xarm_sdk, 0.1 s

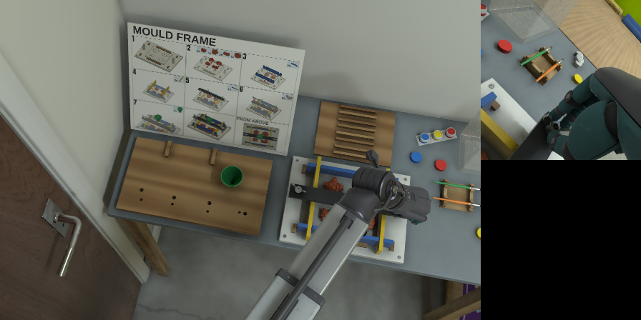R 654 -384 68, 1 -1 -100, 19 -98 1, 7, tips 13 37 121, 24 60 122, 6 57 122, -8 29 64, -17 31 56. Base. Camera 165 -93 1318, 40 8 -92, 19 -98 -1
arm.set_servo_cartesian([653.6, -384.0, 68.2, 179.2, -0.7, 11.0])
arm.set_gripper_position(60)
arm.move_thumb(13.4, 36.8, 121.0)
arm.move_index(24.2, 59.9, 122.3)
arm.move_middle(6.2, 56.9, 122.2)
arm.move_ring(-7.5, 28.8, 63.8)
arm.move_little(-16.8, 31.2, 56.2)
base.move(0.0, 0.0, 0.0)

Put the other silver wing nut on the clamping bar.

arm.set_servo_cartesian([654.7, -382.8, 68.3, 178.6, -0.2, 5.5])
arm.set_gripper_position(0)
arm.move_thumb(17.8, 50.1, 116.0)
arm.move_index(21.6, 47.2, 118.4)
arm.move_middle(5.9, 50.9, 119.4)
arm.move_ring(-7.8, 29.0, 62.9)
arm.move_little(-16.7, 31.3, 57.2)
